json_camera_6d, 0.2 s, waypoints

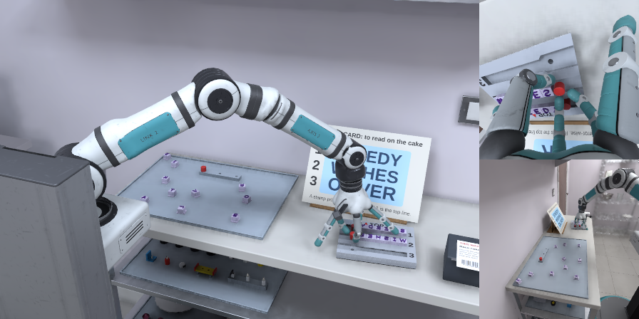R 321 208 1408, 14 89 43, -5 -43 90, 32, tips 0 -24 146, 107 -35 135, 14 19 146, -14 20 146, -108 -35 133. Base. Camera 860, -2 -89 -45
{"arm": {"position": [0.321, 0.208, 1.408], "rotation": [-0.989, 0.149, 0.012, -0.054, -0.431, 0.901], "gripper": 0.032, "thumb": [0.000, -0.024, 0.146], "index": [0.107, -0.035, 0.135], "middle": [0.014, 0.019, 0.146], "ring": [-0.014, 0.020, 0.146], "little": [-0.108, -0.035, 0.133]}, "base": [0.000, 0.000, 0.000]}

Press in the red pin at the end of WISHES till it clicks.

{"arm": {"position": [0.321, 0.199, 1.404], "rotation": [-0.993, 0.116, 0.035, -0.020, -0.440, 0.898], "gripper": 0.034, "thumb": [0.000, -0.024, 0.146], "index": [0.111, -0.036, 0.130], "middle": [0.015, 0.021, 0.147], "ring": [-0.015, 0.020, 0.147], "little": [-0.112, -0.036, 0.130]}, "base": [0.000, 0.000, 0.000]}
